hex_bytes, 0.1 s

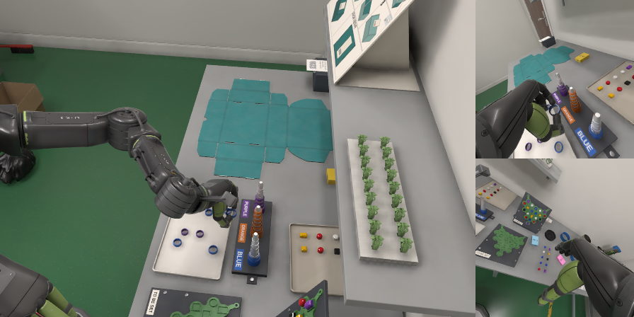R -271 579 280, 0 100 0, 95 0 -30, 96, tips 15 -12 123, 21 106 124, 4 106 125, -13 107 122, -28 104 102. L -2 800 644, 35 94 0, -29 10 -95, 12, tips 17 -27 107, 18 -63 108, 7 -44 68, -10 -41 61, -21 -40 55. Base. Camera 913, 1 69 72, 100 -1 0

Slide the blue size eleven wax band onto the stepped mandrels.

7FB8028018008008000008008008008008008008008008008008008008008008008F087F7E1800800800E7E800800800800800800800800800800800800800800800800800800
